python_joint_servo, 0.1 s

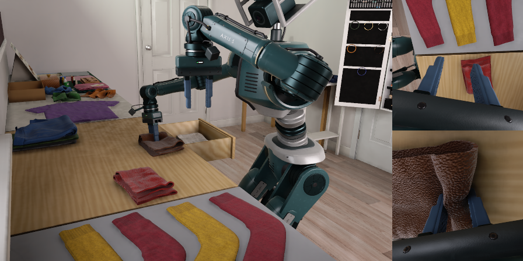R joints 49 56 -59 93 81 -85 7, 444 -297 820, -9 20 -98, 39 -90 -22, 29. L joints 116 70 -87 113 110 -113 -42, 359 327 1125, -1 2 -100, 100 0 -1, 41. Torso joints 386. Base. Camera 519 1219 1337, -16 -94 -30, -99 17 1
right.servo_j([0.863, 0.983, -1.035, 1.624, 1.414, -1.491, 0.122])
right.gripper.move(0.029)
left.servo_j([2.028, 1.222, -1.515, 1.977, 1.919, -1.971, -0.741])
left.gripper.move(0.041)
torso.move(0.386)
base.move(0.000, 0.000, 0.000)

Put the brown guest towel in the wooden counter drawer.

right.servo_j([0.854, 0.983, -1.032, 1.617, 1.428, -1.483, 0.112])
right.gripper.move(0.024)
left.servo_j([2.028, 1.220, -1.515, 1.975, 1.919, -1.972, -0.741])
